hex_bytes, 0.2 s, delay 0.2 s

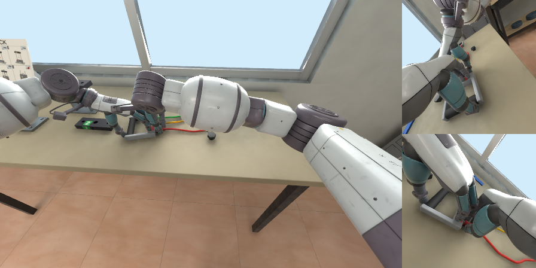R -174 413 458, 1 100 2, -20 -1 98, 10, tips 20 42 154, 29 72 154, 5 72 155. L -262 406 435, 19 98 7, -96 20 -21, 83, tips 21 -5 154, 30 -109 155, 6 -107 153. Base. Camera 440, 0 70 71, 100 0 0

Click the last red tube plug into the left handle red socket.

78A7EE85080C800819E027FA7CD80480081D8007FF82C80480080080080080080071A80C7EA7F28008187F28008187FD800800800
